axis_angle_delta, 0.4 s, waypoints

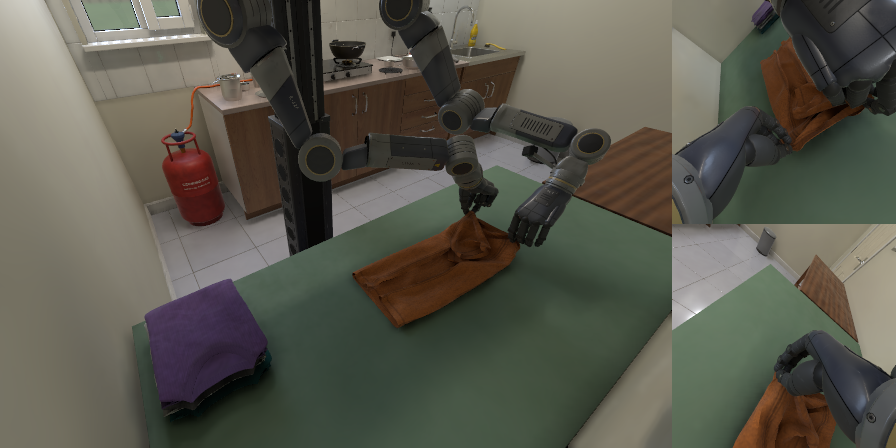R 368 249 858, -1 4 -100, 0 100 4, 0, tips 15 45 122, 23 52 124, 5 57 125, -10 43 56, -22 42 51. L 514 256 860, -1 5 -100, 0 100 5, 0, tips 16 -47 124, 21 -61 126, 4 -45 124, -12 -48 122, -27 -50 110. Base. Camera 747 -432 1354, -66 43 -61, 56 83 -2

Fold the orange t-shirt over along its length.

right position: -0.1 -0.1 0.1; rotation: 0.89 0.47 0.00 0.2; thumb: 0.2 1.4 -0.7; index: -0.2 -0.6 -0.3; middle: 0.0 -1.1 -0.5; ring: 0.0 0.0 0.0; little: 0.1 0.0 0.1
left position: 0.1 -0.1 0.2; rotation: -0.64 -0.36 0.68 0.1; thumb: 0.2 -2.1 -1.0; index: -0.1 1.3 -0.5; middle: 0.0 0.4 -0.2; ring: 0.0 0.0 0.0; little: 0.0 0.0 0.0
base: 0.0 0.0 0.0
